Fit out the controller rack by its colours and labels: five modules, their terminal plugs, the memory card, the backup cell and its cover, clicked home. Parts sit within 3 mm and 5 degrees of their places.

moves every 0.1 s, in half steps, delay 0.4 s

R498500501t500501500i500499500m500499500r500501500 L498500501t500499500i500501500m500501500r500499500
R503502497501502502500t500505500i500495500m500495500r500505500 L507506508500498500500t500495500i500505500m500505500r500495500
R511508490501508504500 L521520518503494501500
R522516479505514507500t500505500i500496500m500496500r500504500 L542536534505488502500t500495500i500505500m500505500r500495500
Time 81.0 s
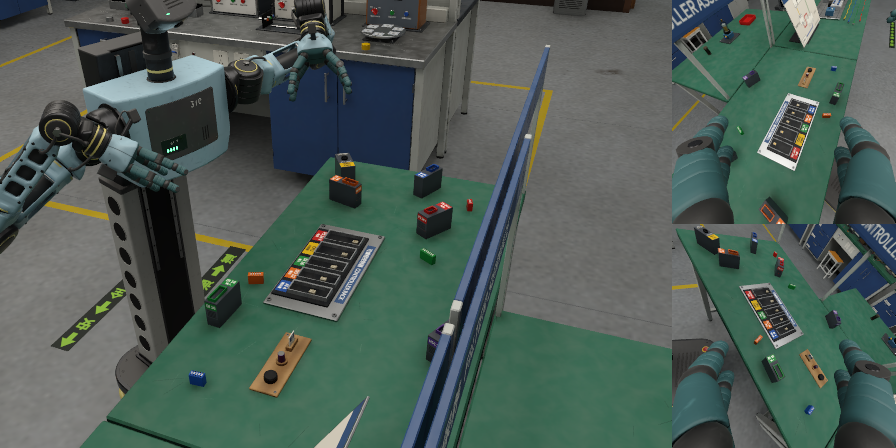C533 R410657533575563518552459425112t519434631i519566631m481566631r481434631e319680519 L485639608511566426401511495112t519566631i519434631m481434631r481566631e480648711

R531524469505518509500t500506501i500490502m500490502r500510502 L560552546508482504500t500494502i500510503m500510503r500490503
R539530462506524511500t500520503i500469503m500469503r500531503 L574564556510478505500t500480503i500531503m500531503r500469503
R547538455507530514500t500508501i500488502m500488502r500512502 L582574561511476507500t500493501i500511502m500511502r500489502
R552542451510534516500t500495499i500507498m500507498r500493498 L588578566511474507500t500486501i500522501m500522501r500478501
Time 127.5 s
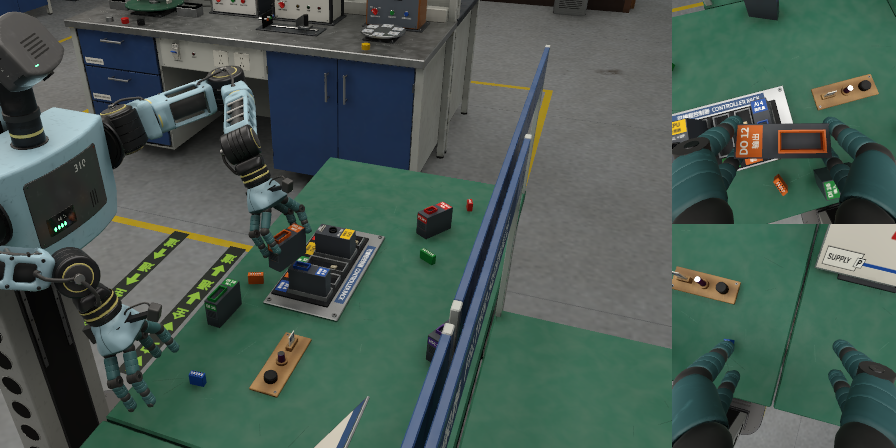C533 R419698440540592496489500401102t519440631i519559631m481559631r481441631e331619416 L467695532538587470437501422083t518548631i519449631m481450631r481549632e430645623

L461492371498554501500
L463492375498552501500
L463492382498550501500
L467492393497546499500
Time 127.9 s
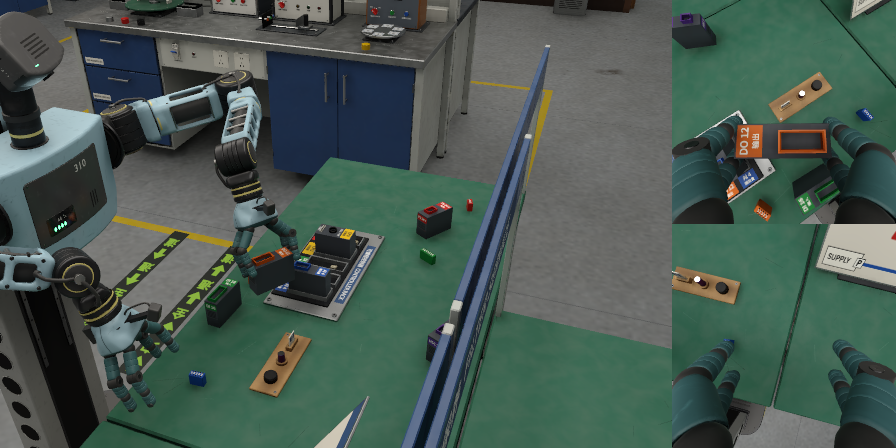C533 R419698440540592496489500401102t519440631i519559631m481559631r481441631e331619416 L460694510526588460416500446083t518548631i519449631m481450631r481549632e437643608

L469494405497540499500
L476498424497532499500
L481504441498524501500
L486510461498516501500
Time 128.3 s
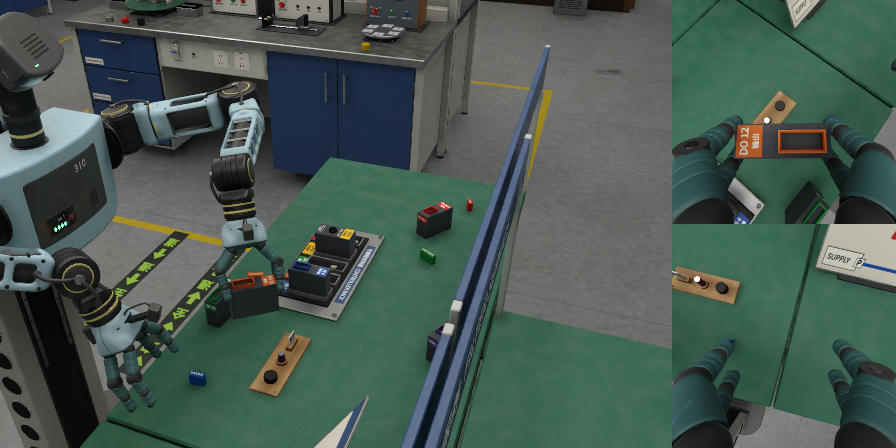C533 R419698440540592496489500401102t519440631i519559631m481559631r481441631e331619416 L454693488512588454403500474083t518548631i519449631m481450631r481549632e441643589

L489514476498510501500
L494512489
hold
hold
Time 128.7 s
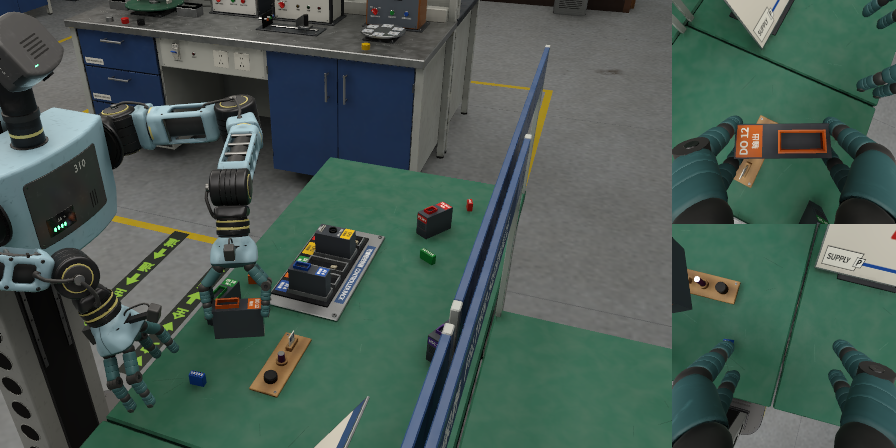C533 R419698440540591496489500401102t519440631i519559631m481559631r481441631e331619416 L450693473503588453400500495083t518548631i519449631m481450631r481549632e441645576

hold
hold
hold
L499498504
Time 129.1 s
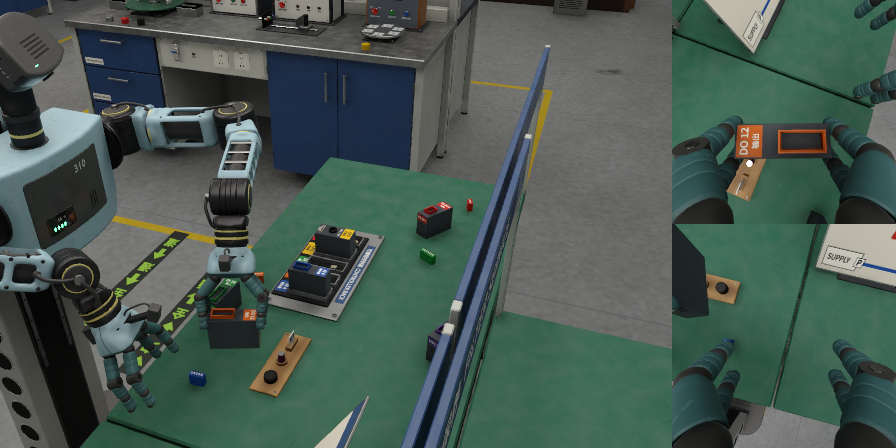C533 R419698440540591496490500401102t519440631i519559631m481559631r481441631e331619416 L448695470500588452400500499083t518548631i519449631m481450631r481549632e440647573

L500498506
hold
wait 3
B500504498
B500511496
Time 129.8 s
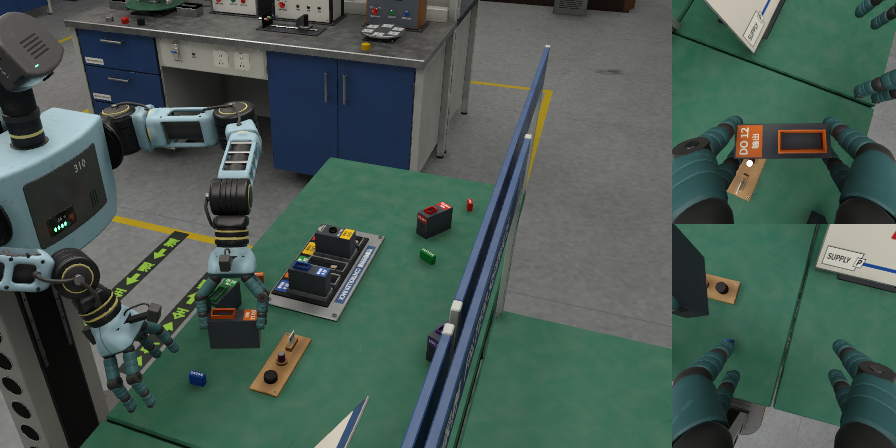C533 R419698440540591496490500401102t519440631i519559631m481559631r481441631e331619416 L449695470500588452400500499083t518548631i519449631m481450631r481549632e440647573

B499520493
B499527490
B499534486
B499541484
B499547481
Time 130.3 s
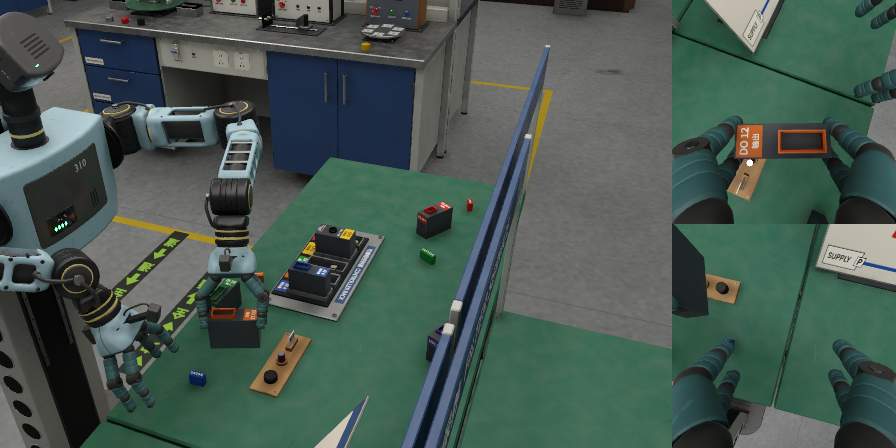C533 R418699441540591496489500401102t519440631i519559631m481559631r481441631e331619418 L449695471500588452400500500083t518548631i519449631m481450631r481549632e441647574

B499553479
B499558477
B499562476
B499565475
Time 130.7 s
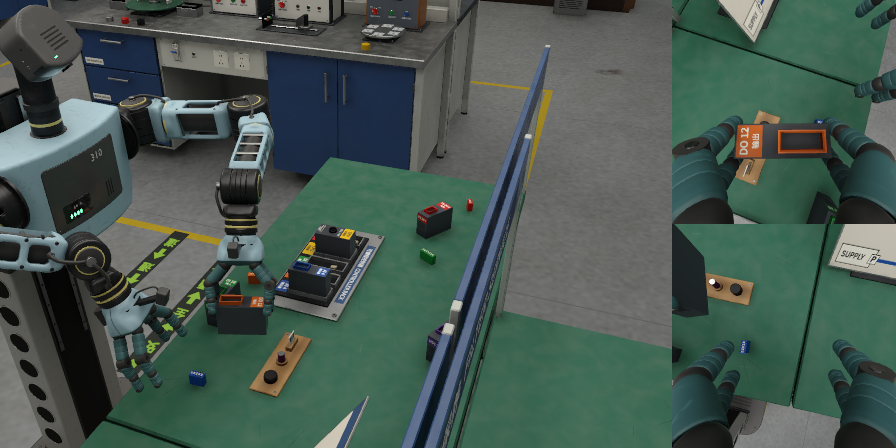C533 R420698452540591494485500401102t519440631i519559631m481559631r481441631e331619432 L451695481498588452400500504083t518548631i519449631m481450631r481549632e448647584

B499568474
B499569472
B499570472
B499570473
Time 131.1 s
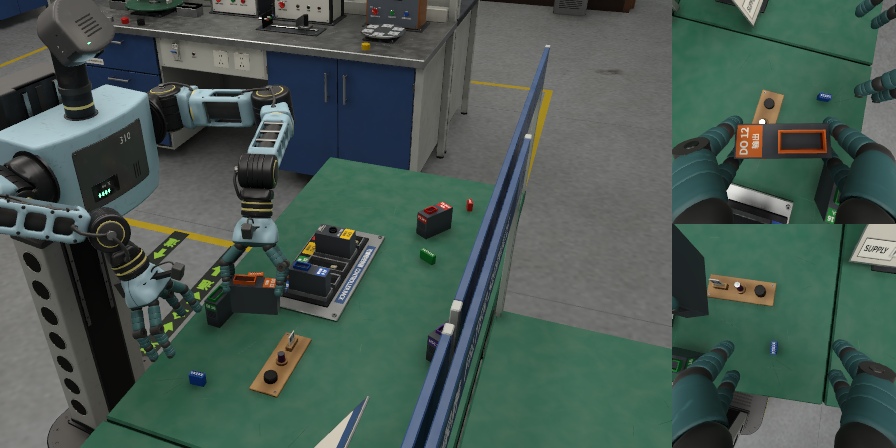C533 R423698470539591491478500402102t519440631i519559631m481559631r481441631e333619456 L456695496495588452401500511083t518548631i519449631m481450631r481549632e460647600

B499569473
B499567473
L499498503 B499564475
B499560476
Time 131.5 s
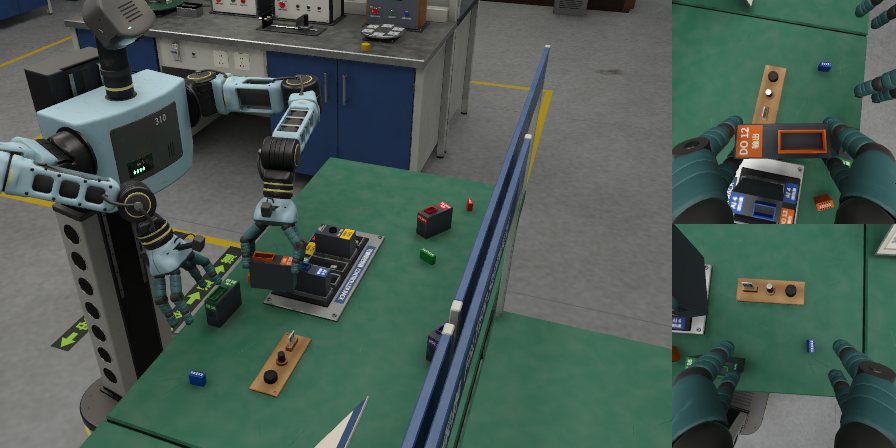C533 R428698491539591488470500405102t519440631i519559631m481559631r481441631e337619485 L463695515491588453402500519083t518548631i519449631m481450631r481549632e476647617

B499556478
B499551480
B499545482
B499538485
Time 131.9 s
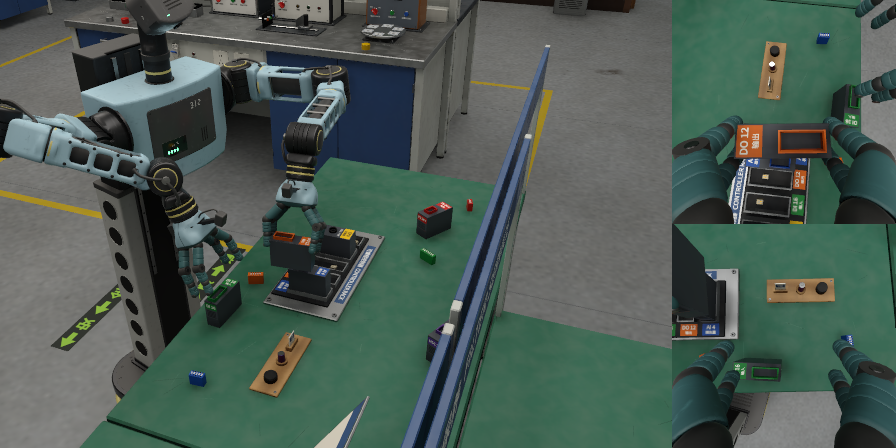C533 R435698512537591485462500407102t519440631i519559631m481559631r481441631e344619513 L472695532487588454404500527083t518548631i519449631m481450631r481549632e493647633

B499531488
B500524491
B500516493
B500508496
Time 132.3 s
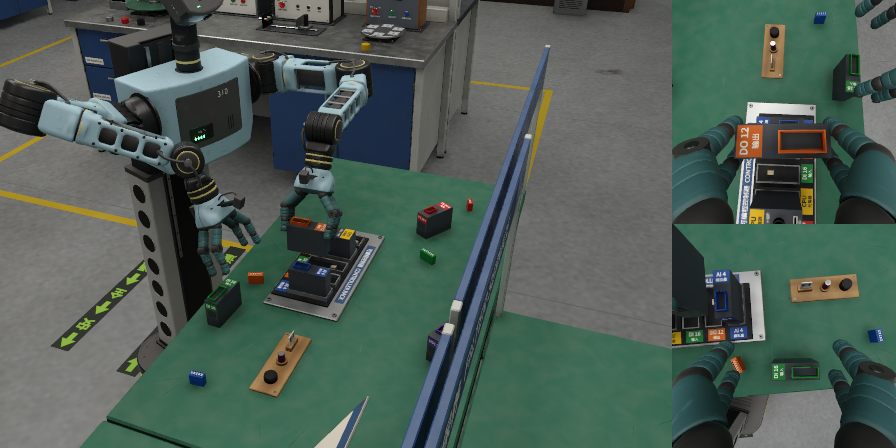C533 R442698527536592482457500410102t519440631i519559631m481559631r481441631e351619534 L480695545484588454406500533083t518548631i519449631m481450631r481549632e507647644

hold
hold
hold
hold
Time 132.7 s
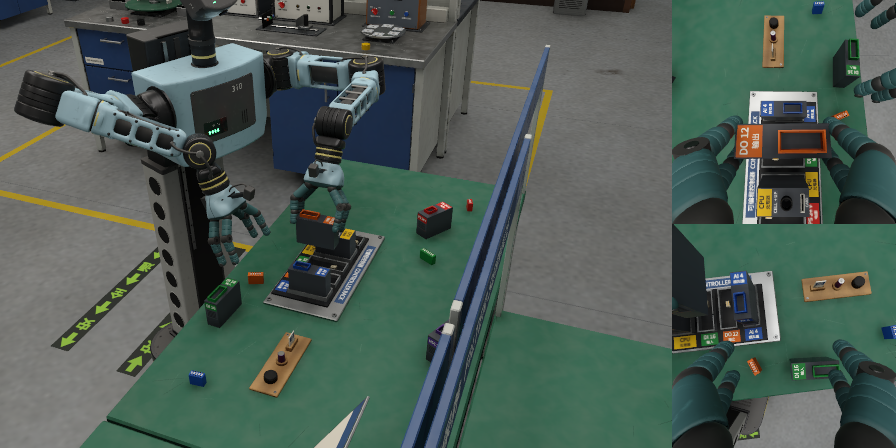C533 R445698534536592481454500411102t519440631i519559631m481559631r481441631e354619544 L484695551482588455407500536083t518548631i519449631m481450631r481549632e514647650

hold
L499520504
L499546503
L499570503
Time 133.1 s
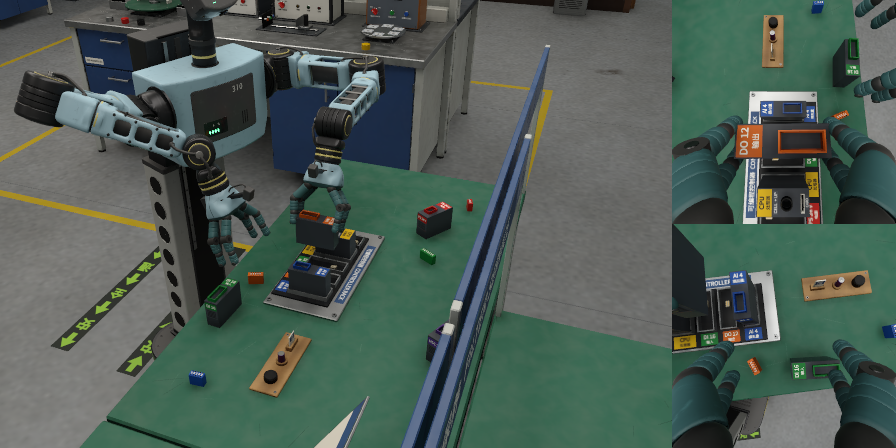C533 R445698534536591481454500411102t519440631i519559631m481559631r481441631e354619544 L484695551482588455407500536083t518548631i519449631m481450631r481549632e514647650

L499580504498502501500
L499576504
L499566504
L499550504
